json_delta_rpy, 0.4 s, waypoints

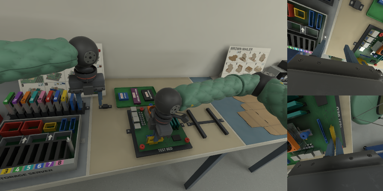R 506 51 880, -1 0 -100, -100 1 1, 6. L 633 303 982, 0 0 -100, 11 -99 0, 60. Base. Camera 208 247 1380, 72 -27 -64, -23 -96 14

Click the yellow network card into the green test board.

{"right": {"position": {"x": 0.0, "y": 0.4, "z": -0.3}, "rotation": {"roll": 0.0, "pitch": -0.1, "yaw": 0.0}, "grip": 0.19}, "left": {"position": {"x": -0.1, "y": -0.1, "z": 0.1}}}
